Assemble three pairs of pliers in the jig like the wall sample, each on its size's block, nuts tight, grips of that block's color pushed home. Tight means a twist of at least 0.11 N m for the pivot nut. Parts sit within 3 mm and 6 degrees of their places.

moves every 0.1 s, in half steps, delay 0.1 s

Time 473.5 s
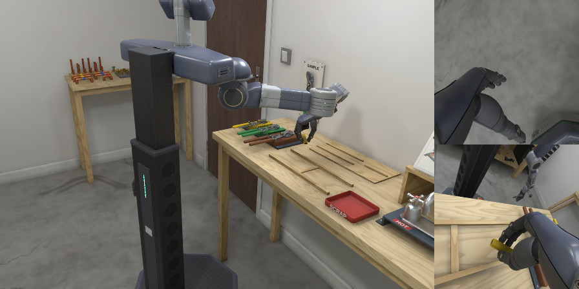C525 R594666626500600500400500500012t515533625i524559625m506560625r490542556l478541551e592603561 L406783695526588460549452427096t515512623i521394624m504394625r487393622l472396602e437673651

R439498521499436502500e501494558
R448500517500454500500e500498548
R469498508500476500500e500496525
R489500501500492500500
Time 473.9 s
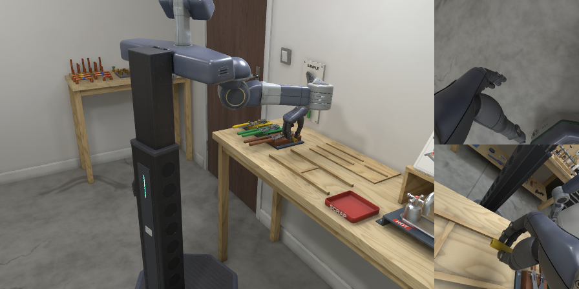C525 R584666630500600500407500464012t515533625i524559625m506560625r490542556l478541551e592602571 L406783696526588460549452427096t515512623i521394624m504394625r487393622l472396602e437673651

hold
hold
hold
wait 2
R499500496
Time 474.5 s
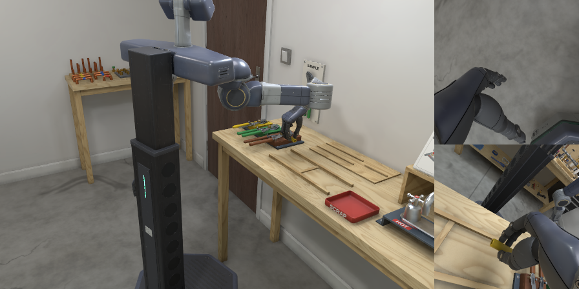C525 R584666630500600500407500464012t515533625i524559625m506560625r490542556l478541551e592602571 L406783695526588460549452427096t515512623i521394624m504394625r487393622l472396602e438673650

hold
hold
hold
B500499502
B501498508
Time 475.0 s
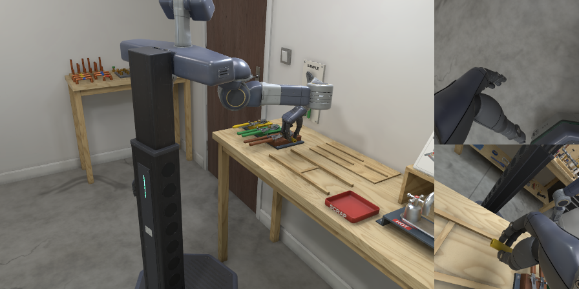C525 R584667630500600500407500464012t515533625i524559625m506560625r490542556l478541551e592602571 L405783695526588460549452427096t515512623i521394624m504394625r487393622l472396602e438673650

B502495518
B503492527
B504489536
B505487544
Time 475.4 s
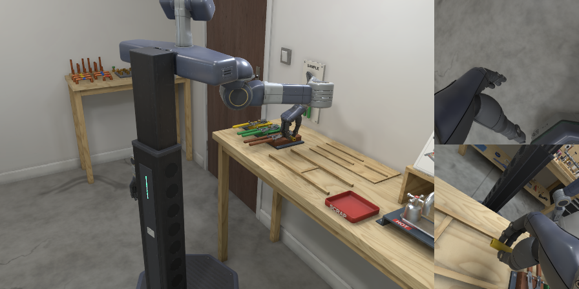C525 R584666636500600500409500458012t515533625i524559625m506560625r490542556l478541551e596602579 L402783690528588461553452430096t515512623i521394624m504394625r487393622l472396602e437673647

B506485552
B506483559
B507481565
B508480570
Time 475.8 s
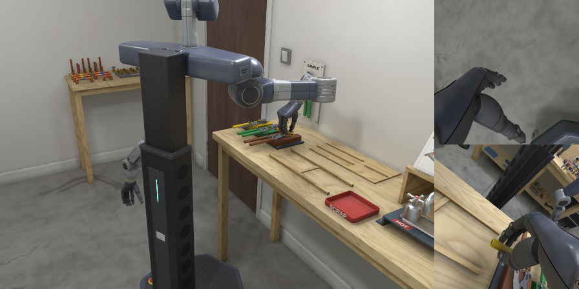C525 R582667651500600500417500444012t515533625i524559625m506560625r490542556l478541551e604602599 L393783675534588466564452440096t515512623i521394624m504394625r487393622l472396602e435673637

B509479574
B509478578
B509477580
B510476581
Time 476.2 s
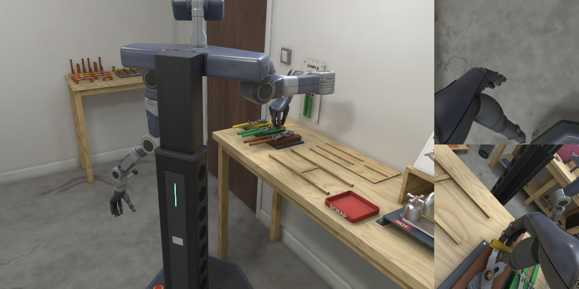C525 R575667672500600500432500427012t515533625i524559625m506560625r490542556l478541551e608602627 L386783653541588475576452456096t515512623i521394624m504394625r487393622l472396602e434673625

B510476581
B510477580
B509478577
B508479574
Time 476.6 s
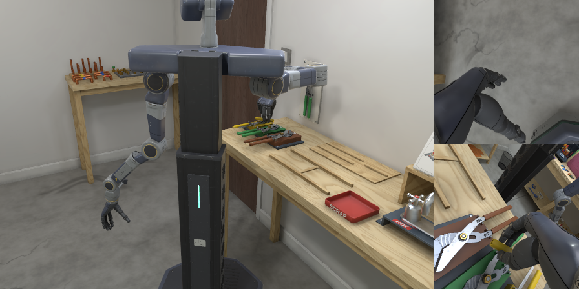C525 R562667692500600500452500412012t515533625i524559625m506560625r490542556l478541551e606602656 L384783627546588486584452476096t515512623i521394624m504394625r487393622l472396602e438673612

B508480570
B508481565
B507483559
B505485552
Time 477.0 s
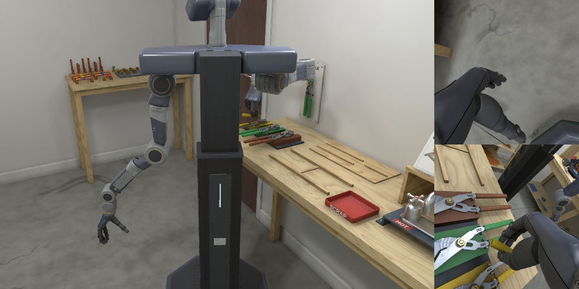C525 R546667708500600500473500404012t515533625i524559625m506560625r490542556l478541551e598602679 L387783604548588497588452496096t515512623i521394624m504394625r487393622l472396602e443673603

B505487544
B504490536
B503493527
B501495518
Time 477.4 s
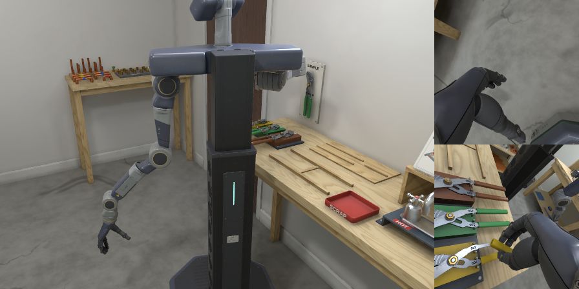C525 R538667713500600500484500401012t515533625i524559625m506560625r490542556l478541551e592602691 L391783593548588502588452505096t515512623i521394624m504394625r487393622l472396602e446673598

B501497508
hold
hold
hold
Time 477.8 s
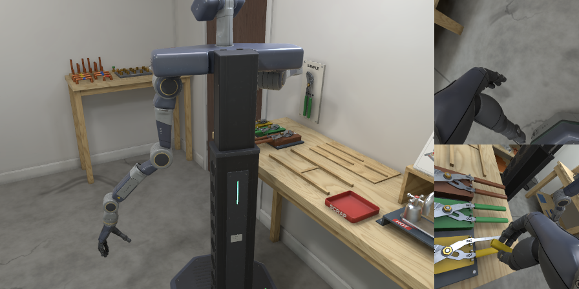C525 R536667714500600500486500401012t515533625i524559625m506560625r490542556l478541551e591602693 L392783591548588503588452507096t515512623i521394624m504394625r487393622l472396602e447673597

R483498477500484500500
R469500454500464500500
R458502441500446500500e458498518
R454506438500436500500e447496521
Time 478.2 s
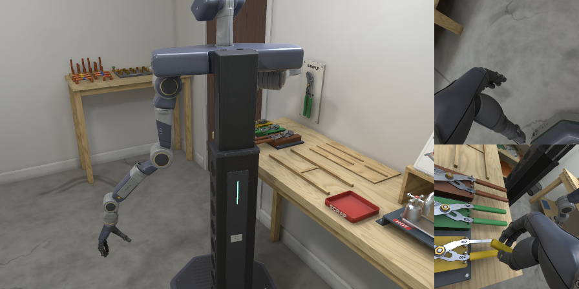C525 R532667708500600500504500400012t515533625i524559625m506560625r490542556l478541551e587602695 L392783591548588503588452507096t515512623i521394624m504394625r487393622l472396602e446673597

R459528444499434502500e439506521
R467550452499442502500
R481554470500466500500
R493546486500488500500
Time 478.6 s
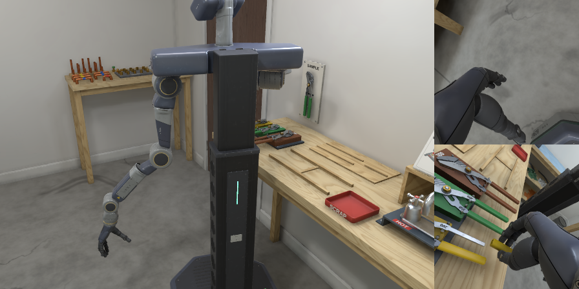C525 R523674697500600500547500412012t515533625i524559625m506560625r490542556l478541551e576605698 L392783591548588503587452507096t515512623i521394624m504394625r487393622l472396602e446673597

R501528496
hold
hold
hold
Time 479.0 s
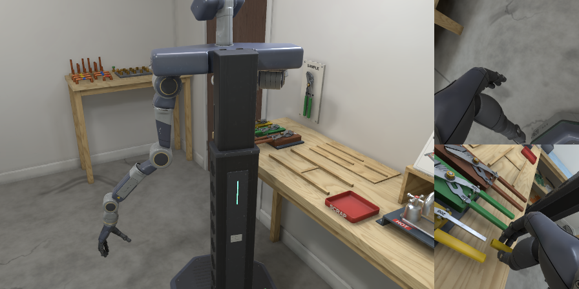C525 R523679697500600500549500413012t515533625i524559625m506560625r490542556l478541551e575608698 L392783591548588503587452507096t515512623i521394624m504394625r487393622l472396602e446673597

hold
R501504498500502500500
R501512498500504500500
R504514499500504500500
R508510500499506502500
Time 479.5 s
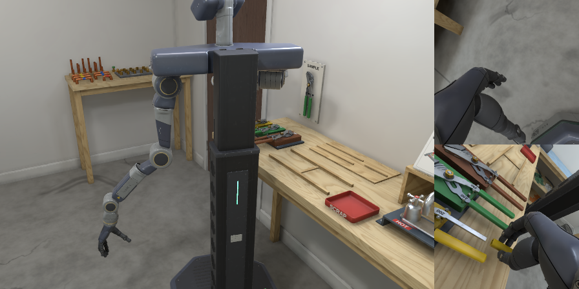C525 R523681697500600500547500412012t515533625i524559625m506560625r490542556l478541551e575609698 L392783591548588503587452507096t515512623i521394624m504394625r487393622l472396602e446673597

R514506504e511496499
R515502506
R515498506
R516498508
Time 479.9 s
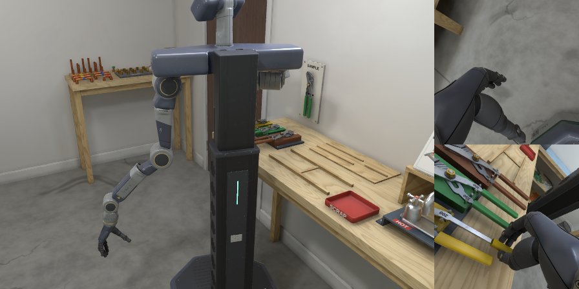C525 R525682698499600499545500411012t515533625i524559625m506560625r490542556l478541551e578608698 L392783591548588503587452507096t515512623i521394624m504394625r487393622l472396602e447674597

R527498513
R540498521
R549498525
R553500526e532488490
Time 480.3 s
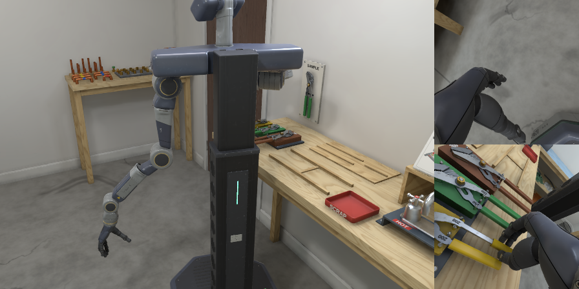C525 R532682702499600499545500411012t515533625i524559625m506560625r490542556l478541551e583608696 L392783591548588503587452507096t515512623i521394624m504394625r487393622l472396602e447673597

R549500525e525488492
R540500521e518492494
R522500510 Le500498500
R508498502
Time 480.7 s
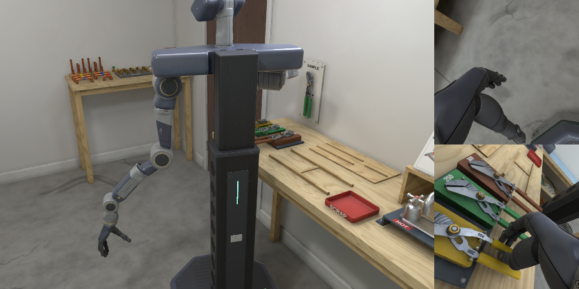C525 R541682707499600499545500411011t515533625i524559625m506560625r490542556l478541551e587606695 L392783591548588503587452507096t515512623i521394624m504394625r487393622l472396602e447674597

hold
hold
hold
Rt501510498i499495499m500495498r500501500
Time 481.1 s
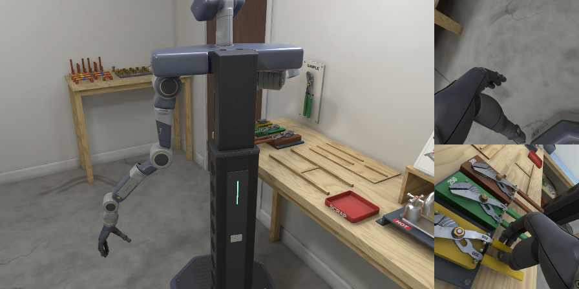C525 R541682707499600499545500411012t515533625i524559625m506560625r490542556l478541551e587606695 L392783591548588503587452507096t515512623i521394624m504394625r487393622l472396602e446673597

Rt500503499i500498499m500498499
Rt500499500i500501500m500501500r500499500
Rt500498500i500502500m500502500r500499500
Rt500497500i500504500m500504500
Rt500496500i500505500m500504500
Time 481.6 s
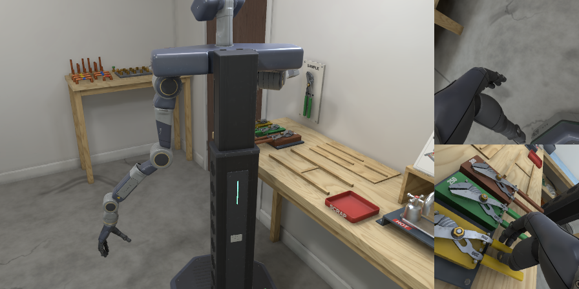C525 R541682707499600499545500411015t515530625i524560626m506561626r490542556l478541551e587606695 L392783591548588503587452507096t515512623i521394624m504394625r487393622l472396602e447673597

Rt500497500m500504500r500500501l500500501
Rt500499500m500502500r500500503l500500503
hold
hold
